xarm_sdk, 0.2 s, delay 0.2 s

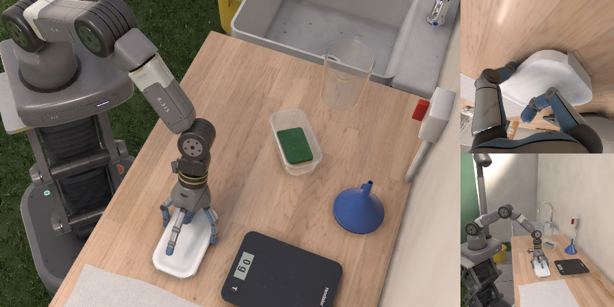R 501 165 19, 33 -23 -92, 69 72 7, 93, tips 0 -48 125, -18 0 82, 0 58 125, -95 0 109. Camera 1084 -30 1224, -50 25 -83, 39 92 3
arm.set_servo_cartesian([501.4, 164.5, 19.4, 175.9, 23.4, 134.3])
arm.set_gripper_position(626)
arm.move_thumb(0.0, -47.9, 125.0)
arm.move_index(-17.9, 0.0, 81.6)
arm.move_middle(0.0, 58.4, 125.3)
arm.move_ring(-94.6, 0.0, 108.9)

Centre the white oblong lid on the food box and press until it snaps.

arm.set_servo_cartesian([501.8, 164.8, 27.5, 175.9, 23.4, 134.3])
arm.set_gripper_position(525)
arm.move_thumb(0.0, -30.6, 122.9)
arm.move_index(-17.0, 0.0, 79.0)
arm.move_middle(0.0, 44.5, 126.5)
arm.move_ring(-96.0, 0.0, 108.6)
